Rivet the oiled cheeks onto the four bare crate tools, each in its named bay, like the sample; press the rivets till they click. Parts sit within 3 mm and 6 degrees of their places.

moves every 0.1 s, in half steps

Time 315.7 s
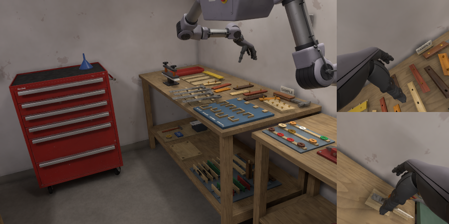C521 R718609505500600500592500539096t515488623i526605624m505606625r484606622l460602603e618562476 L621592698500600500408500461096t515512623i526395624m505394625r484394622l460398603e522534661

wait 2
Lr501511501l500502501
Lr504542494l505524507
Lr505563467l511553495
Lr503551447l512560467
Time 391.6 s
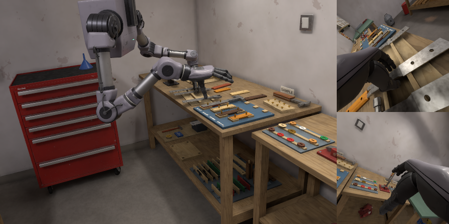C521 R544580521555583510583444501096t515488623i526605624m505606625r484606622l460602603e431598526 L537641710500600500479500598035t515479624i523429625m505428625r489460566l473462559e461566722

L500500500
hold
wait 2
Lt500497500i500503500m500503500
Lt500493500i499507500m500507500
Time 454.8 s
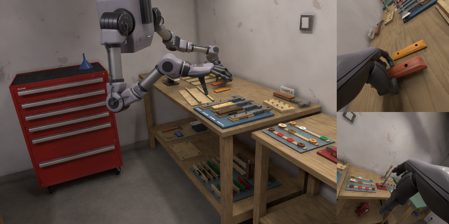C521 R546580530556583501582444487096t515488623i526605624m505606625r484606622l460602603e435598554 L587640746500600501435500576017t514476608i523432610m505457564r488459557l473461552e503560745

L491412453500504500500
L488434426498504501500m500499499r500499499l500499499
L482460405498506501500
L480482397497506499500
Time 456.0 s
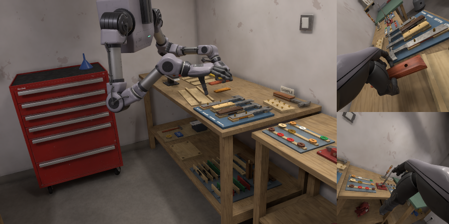C521 R547580530556583501582444487096t515488623i526605624m505606625r484606622l460602603e436598555 L576625687500600500443500582018t514476609i523432610m505455562r488457556l472460551e489574738

L481500394500506500500
L480500392
L480500392500504500500
L480500390500506500500
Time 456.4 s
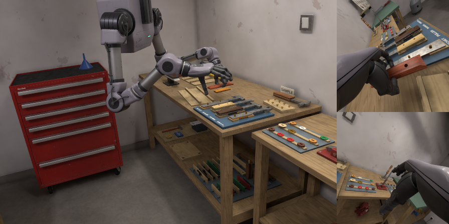C521 R546580530556583500582444487096t515488623i526605624m505606625r484606622l460602603e436598555 L572625665500600500446500584018t514476609i523432610m505455562r488457556l472460551e486593710

L480500392500506500500
L485500406500504500500
L488500426500504500500
L491500458
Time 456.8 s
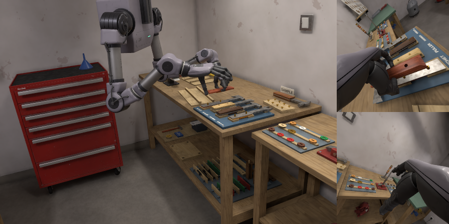C521 R546580530556583500582444487096t515488623i526605624m505606625r484606622l460602603e435598555 L569625645500600500449501586018t514476609i523432610m505455562r488457556l472460551e483600681

L496500482
hold
hold
hold
Lt504482493i498518490
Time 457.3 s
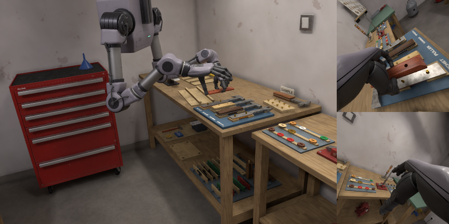C521 R546580530556583501582444487096t515488623i526605624m505606625r484606622l460602603e435598554 L568625643500600500449500586018t514476609i523432610m505455562r488457556l472460551e482600677

hold
hold
hold
hold
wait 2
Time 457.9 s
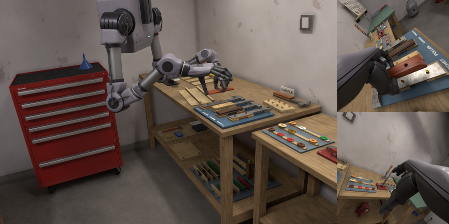C521 R546580530556583501582444487096t515488623i526605624m505606625r484606622l460602603e435598554 L568625643500600500449500586018t515476609i523432610m505455562r488457556l472460551e482600677

L486512498
L471526494
L461538492500498500500
L461542492
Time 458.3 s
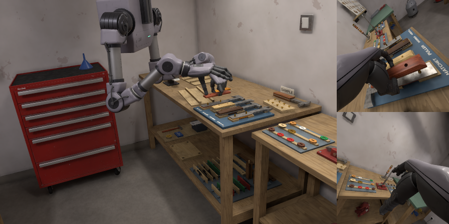C521 R546580530556583501582444487096t515488623i526605624m505606625r484606622l460602603e435598554 L562630642500600500449501586018t515476609i523432610m505455562r488457556l472460551e476600675

L471542494500498500500
L480538496
L493526499
L497518499
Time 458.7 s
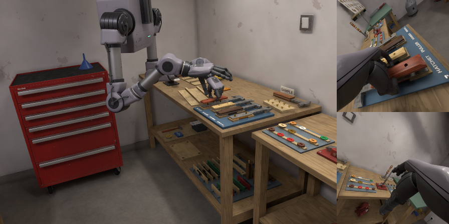C521 R546580530556583501582444487096t515488623i526605624m505606625r484606622l460602603e435598554 L559638641500600500448501586018t515476609i523432610m505455562r488457556l472460551e470600674

L500516500
L500516500
L500516500
L500514500
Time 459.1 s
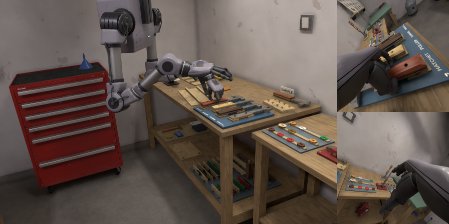C521 R546580530556583501582444487096t515488623i526605624m505606625r484606622l460602603e435598554 L559641641500600500448500586018t515476609i523432610m505455562r488457556l472460551e469600674

L500510500
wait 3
Lt502491498i499510496
Lt501500500i500501500
Lt500501500i500499500
hold
Lt500501500i500499500
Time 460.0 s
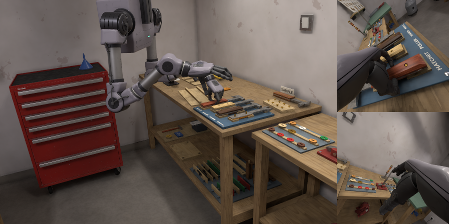C521 R546580530556583501582444487096t515488623i526605624m505606625r484606622l460602603e435598554 L559642641500600500448501586021t515478609i523430610m505455562r488457556l472460551e469600674

Lt500502500
Lt500506500i501495499m500500501
Lt500507500i501493499m500501505r500502505l500501504
Lt500504500i500495500m500501506r500501505
Lt501500500i500499500m500500506r500501505l500501505
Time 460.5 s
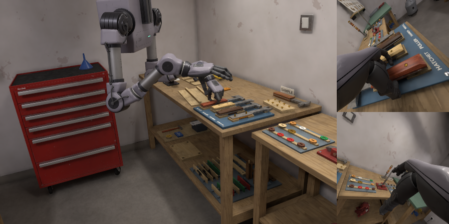C521 R546580530556583501582444487096t515488623i526605624m505606625r484606622l460602603e435598554 L559642641500600500448501586030t515484609i524424609m505456566r488459560l473461554e469600674

L501486502t500498500m500500506r500501505l500501504
L502462504m500500505r500501505l500501504
L510452526500498500500m500501504
L522460565
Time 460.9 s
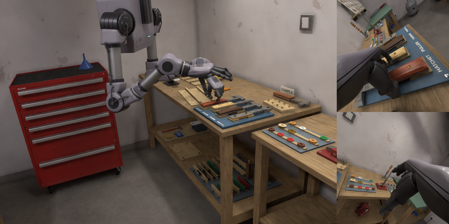C521 R546580530556583501582444487096t515488623i526605624m505606625r484606622l460602603e435598554 L559636643501600499448501585027t515483609i524424610m505456573r489460565l473462559e471600677

L530478597
L534490610500498500500
L534498606
L533500604498498501500
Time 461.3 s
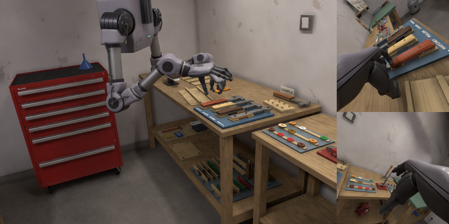C521 R546580530556583501582444487096t515488623i526605624m505606625r484606622l460602603e435598554 L566633663500600500447500585027t515483609i524424610m505457574r489460566l473462559e478595708

L533500608500498500500
L534500610500498500500
L532500606500498500500
L533500604500498500500
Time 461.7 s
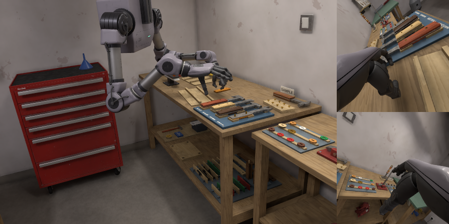C521 R546580530556583501582444487096t515488623i526605624m505606625r484606622l460602603e435598554 L573633686500600499446500584027t515483609i524424610m505457574r489460566l473462559e485578734

L535500607
L534500606500498500500
L534502606
L533508604502498499500
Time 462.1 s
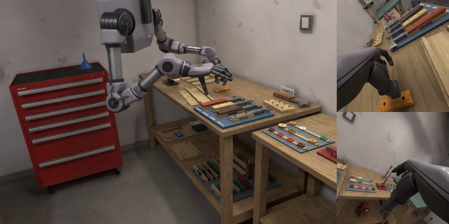C521 R547580530556583501582444487096t515488623i526605624m505606625r484606622l460602603e435598554 L579633705500600499445500583027t515483609i524424610m505457574r489460566l473462559e492563746

L528514588502498499500
L519524564500498500500
L512524534
hold
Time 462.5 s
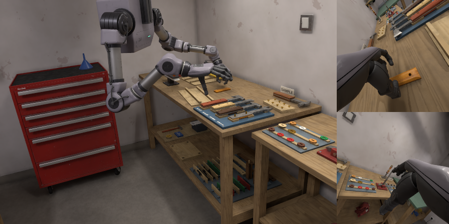C521 R546580530556583501582444487096t515488623i526605624m505606625r484606622l460602603e435598554 L585637722500600499444501583027t515483609i524424610m505457574r489460566l473462559e497562745

hold
hold
hold
L500500500
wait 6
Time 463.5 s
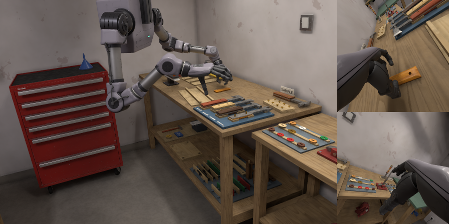C521 R546580530556583501582444487096t515488623i526605624m505606625r484606622l460602603e435598554 L585637722500600500444500583027t515483609i524424610m505457574r489460566l473462559e497563745

L501520502
L501542502
L500552500
L498550501
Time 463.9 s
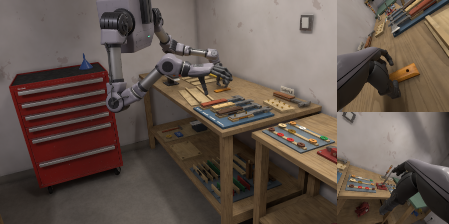C521 R546580530556583501582444487096t515488623i526605624m505606625r484606622l460602603e435598554 L585644722500600499444500583027t515483609i524424610m505457574r489460566l473462559e498568740

L499540503
L500526500
L500512500
hold
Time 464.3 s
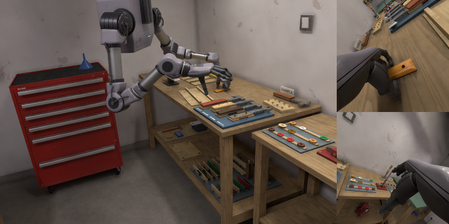C521 R547580530556583501582444487096t515488623i526605624m505606625r484606622l460602603e435598554 L585650723500600499444500583027t515483608i524424609m505457574r489460566l473462559e499572736

hold
Lt500497500i500501500
Lt500494500i499505500
Li499508500
Li499510500
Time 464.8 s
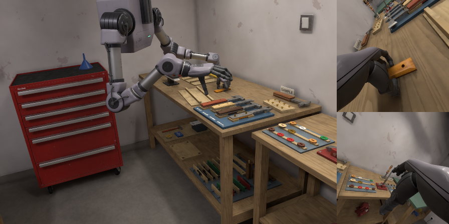C521 R547580530556583501582444487096t515488623i526605624m505606625r484606622l460602603e435598554 L585650723500600500444500583020t515478608i523430609m505457574r489460566l473462559e499572736

Lt500498500i499505500
Li500502499
Lt501491497i499507496m500500497r500500498l500500498
Lt502484495i499514493r500500497
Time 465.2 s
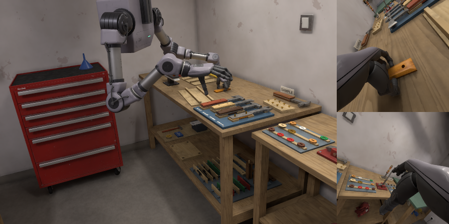C521 R546580530556583501582444487096t515488623i526605624m505606625r484606622l460602603e435598554 L585650723500600500444500583018t515477608i523432609m505457572r489460565l473462558e499572736

Lt502483495i499515493m500500497l500500497
Lt502482494i498517492m500500497r500500497
Lm500500497r500500497l500500498
Lm500500497l500500498
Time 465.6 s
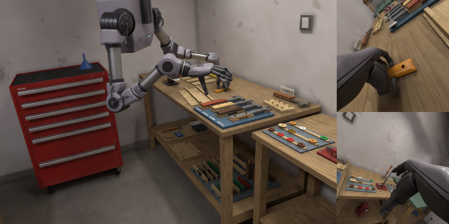C521 R546580530556583501582444487096t515488623i526605624m505606625r484606622l460602603e435598554 L585650723500600500444500583017t515476608i523431609m505457569r489460561l473462556e499572736

Lm500500497r500499497l500500498
L500498500
L500482500m500500497r500499497l500499498
L500462500
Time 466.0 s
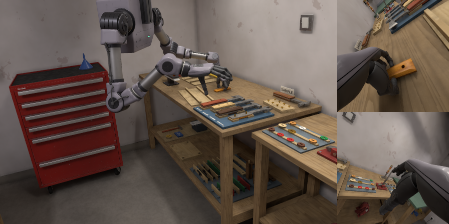C521 R546580530556583501582444487096t515488623i526605624m505606625r484606622l460602603e435598554 L585648723500600500444500583017t514476608i523431609m505457565r488458557l473461553e499571737

L501430502
L500406500500498500500m500499498r500499499l500499498
L500408500
L499428498
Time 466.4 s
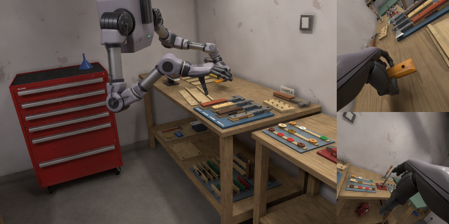C521 R547580530556583501582444487096t515488623i526605624m505606625r484606622l460602603e435598554 L585630723500600500443500582018t514476608i523431609m505456563r488457556l472460551e497558748

L499458498
L500484500
hold
hold
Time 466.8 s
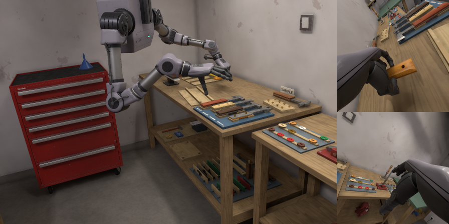C521 R546580530556583501582444487096t515488623i526605624m505606625r484606622l460602603e435598554 L585627723500600500443500582018t514476608i523431609m505456563r488457556l472460551e497551752

hold
hold
B502498496
B507490484
B514479466
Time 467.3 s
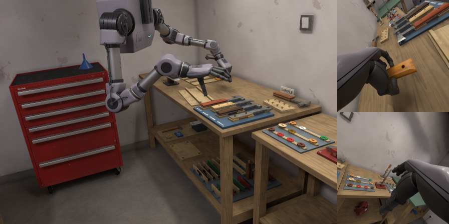C521 R544581525556583499582444485096t515488623i526605624m505606625r484606622l460602603e435598553 L588627717500600500445500584018t514476608i523431609m505456563r488457556l472460551e500551749

B521468449
B526462439
B528458433
L500500500 B528458432
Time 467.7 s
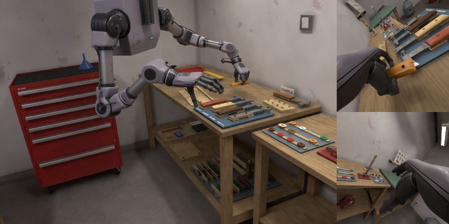C521 R529580490555583489578444471096t515488623i526605624m505606625r484606622l460602603e427598539 L607627671500600500461500592018t514476608i523431609m505456563r488457556l472460551e524551722

B526461438
B521468448
B514478464
Lt504482494i498518491m500499500l500499500 B507489481
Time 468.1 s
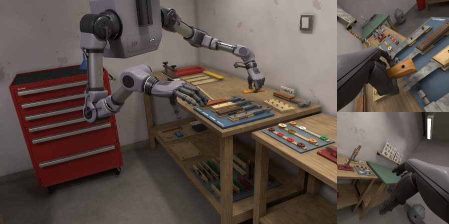C521 R513580466553583482573444460096t515488623i526605624m505606625r484606622l460602603e417598527 L615627634500600500474500597018t514476608i523431609m505456563r488457556l472460551e542552693

hold
hold
hold
hold
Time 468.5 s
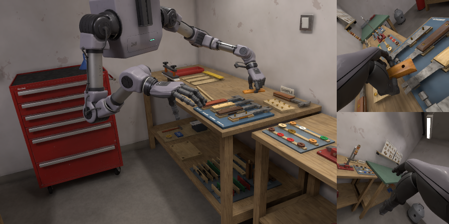C521 R513580466553583482573444460096t515488623i526605624m505606625r484606622l460602603e417598527 L615627634500600500474500597018t515476608i523432609m505455563r488457556l472459551e542552691

hold
hold
L491492480500496500500
L479486455500492500500
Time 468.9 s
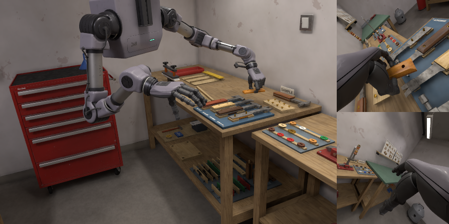C521 R513580466553583481573444460096t515488623i526605624m505606625r484606622l460602603e417598527 L614626631500600500473500596018t515476608i523432609m505455563r488457556l472459551e542551691

L463488425500486500500
L451496406500482500500
L449500396500480500500
L451500395500480500500
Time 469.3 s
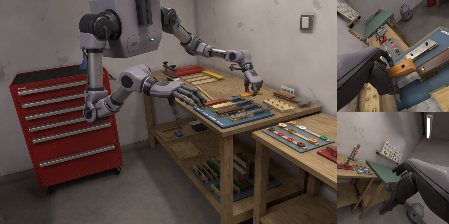C521 R513580466553583481573444460096t515488623i526605624m505606625r484606622l460602603e417598527 L604625612500600500461500592018t515476608i523432609m505455563r488457556l472459551e535563688

L450500393499480498500
L453498400499480498500
L461498417500484500500
L470498437500488500500
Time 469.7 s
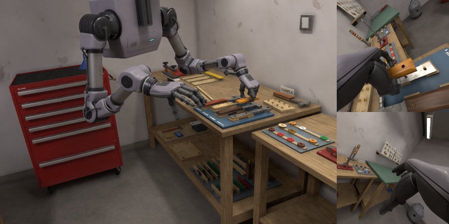C521 R513580466553583481573444460096t515488623i526605624m505606625r484606622l460602603e417598527 L595625593500600500449500586018t515476608i523432609m505455563r488457556l472459551e522587667

L484500466
hold
hold
hold
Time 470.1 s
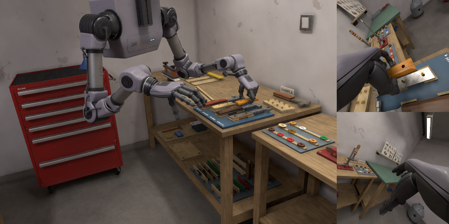C521 R513580466553583481573444460096t515488623i526605624m505606625r484606622l460602603e417598527 L593625590500600500448500585018t515476608i523432609m505455563r488457556l472459551e519591660

hold
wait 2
L501500502
hold
L499502503
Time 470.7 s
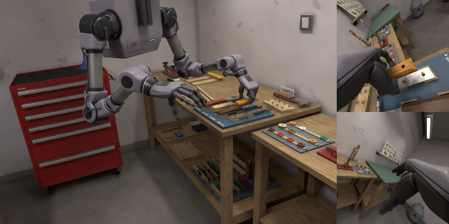C521 R513580466553583481573444460096t515488623i526605624m505606625r484606622l460602603e417598527 L594625590500600500448500585018t515476608i523432609m505455563r488457556l472459551e519591660

hold
L500500500
hold
hold
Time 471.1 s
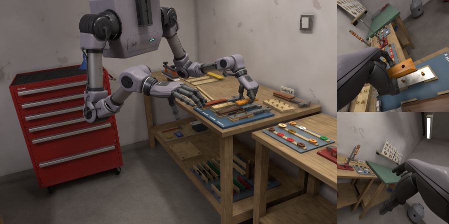C521 R513580466553583481573444460096t515488623i526605624m505606625r484606622l460602603e417598527 L594625590500600500448500585018t515476608i523432609m505455563r488457556l472459551e519591661

hold
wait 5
L488512499
L476528496500498500500
L466540494501498502500
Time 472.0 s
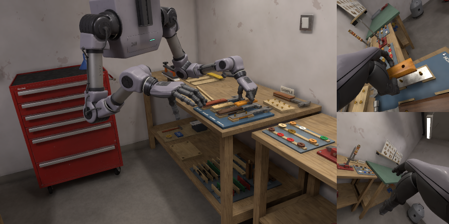C521 R513580466553583481573444460096t515488623i526605624m505606625r484606622l460602603e417598527 L592626590500600500448500585018t515476608i523432609m505455563r488457556l472459551e516592660

L466544494
L476540496
L484536499
L493528499
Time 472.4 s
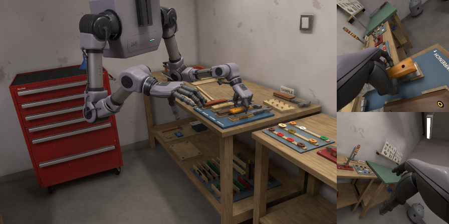C521 R513580466553583481573444460096t515488623i526605624m505606625r484606622l460602603e417598527 L586636589499600500447499585018t515476608i523432609m505455563r488457556l472459551e509595656

L500518500500498500500
L500514500
L500514500
L500516500
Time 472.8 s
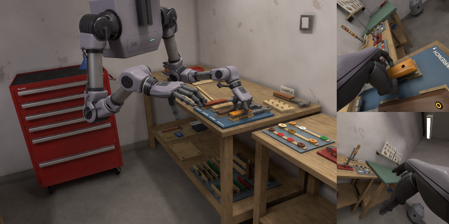C521 R513580466553583481573444460096t515488623i526605624m505606625r484606622l460602603e417598527 L585640589499600500446499584018t515476608i523432609m505455563r488457556l472459551e507595655

L500516500
L500510500
L500504500
hold
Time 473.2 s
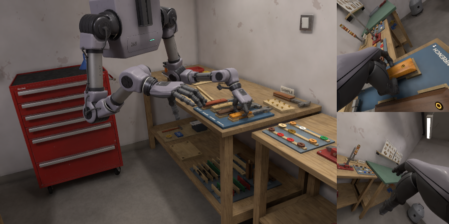C521 R513580466553583481573444460096t515488623i526605624m505606625r484606622l460602603e417598527 L586642589499600500446499584018t515476608i523432609m505455563r488457556l472459551e507596654

hold
Lt503486495i499514494
Lt501495499i500505499
Lt500501500i500499500
hold
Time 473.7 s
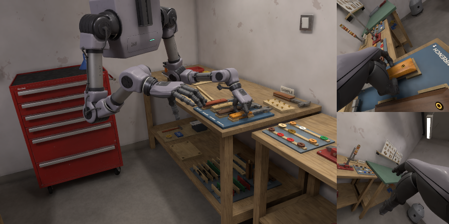C521 R513580466553583481573444460096t515488623i526605624m505606625r484606622l460602603e417598527 L586642589499600500446499584019t515477608i523431610m505455563r488457556l472459551e507596654

Lt500501500
Lt500501500i500499500
Lt500504501i500497500
Lt500506501i500494500m500501503r500501503l500501502
Lt500505500m500502507r500501505l501502505
Lt500502499i500498500m500502507r500501505l501503505
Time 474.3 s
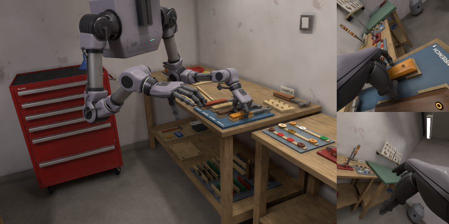C521 R513580466553583481573444460096t515488623i526605624m505606625r484606622l460602603e417598527 L586642589499600500446499584028t515483609i524425610m505456566r488458559l472461553e507596654

L500496500m500501507r500501505l500502506
L505476502500498500500m500500505r500501505
L518454505500494500500t501499500r500501504
L550452517500486500500l500500501
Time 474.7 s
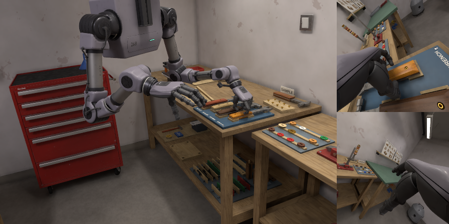C521 R513580466553583481573444460096t515488623i526605624m505606625r484606622l460602603e417598527 L586639589499600500446500584028t515483608i524425610m505457573r489460564l473463558e509595656

L583462527500480500500
L602482534500476500500
L606492534500474500500
L604498533502474499500
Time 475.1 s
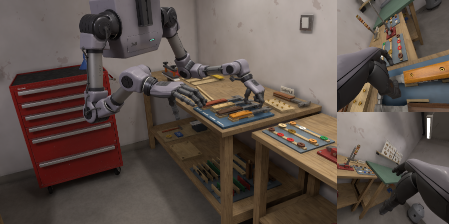C521 R513580466553583481573444460096t515488623i526605624m505606625r484606622l460602603e417598527 L606632596499600500432499573027t516483609i524425610m505457574r489460566l473463559e523590658

L605500535501474497500
L607500536501474497500m500500501
L606500537499474498500
L606500534499474498500
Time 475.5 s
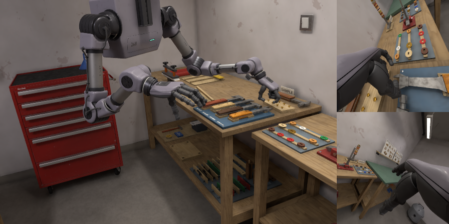C521 R513580466553583481573444460096t515488623i526605624m505606625r484606622l460602603e417598527 L628632603499600500420499560027t516483609i524425610m505457574r489460566l473463559e537586653

L606502534501472497500
L606506532502472499500
L600514530502474499500
L577524523501480497500
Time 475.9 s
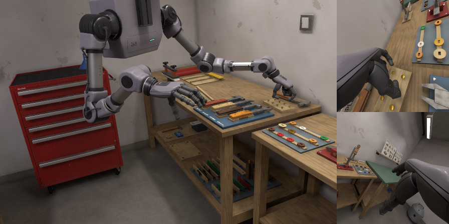C521 R513580466553583481573444460096t515488623i526605624m505606625r484606622l460602603e417598527 L650633610499600499410499543027t516483609i524425610m505457575r489460566l473463559e551579641

L549530515501486497500
L521524508502492499500
hold
hold
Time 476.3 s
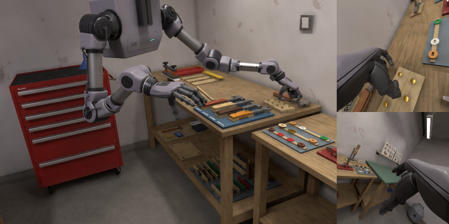C521 R513580466553583481573444460096t515488623i526605624m505606625r484606622l460602603e417598527 L657637612499600499407499537027t516483609i524425610m505457575r489460566l473463559e556575635

L497502499
hold
hold
hold
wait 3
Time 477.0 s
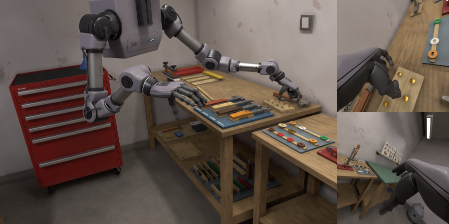C521 R513580466553583481573444460096t515488623i526605624m505606625r484606622l460602603e417598527 L657637612500600500407500537027t516483609i524425610m505457575r489460566l473463559e556576635

L502510495t500495500i500504500
L503520492t500492500i500507500
L503526492t500489500i499510500
L500528496t500497500i500505500
